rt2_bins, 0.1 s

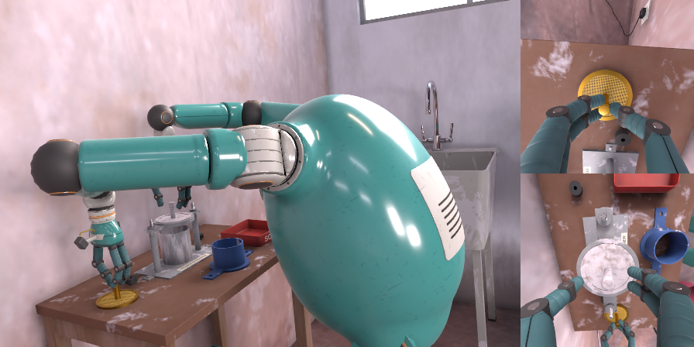R 508 2 176, 0 1 -100, -100 -1 0, 61, tips 0 -42 146, 12 36 147, -12 36 147. L 486 254 51, -1 0 -100, 100 3 -1, 6, tips 0 11 144, 12 -11 145, -12 -14 146. Base. Camera -396 939 454, 53 -83 -17, -85 -52 -10

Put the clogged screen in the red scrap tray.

0 128 128 128 128 128 128 170 128 134 128 128 124 128 128 125 128 128 128 128 128 128 128 255 128 128 128 128 128 128 128 127 129 128 128 128
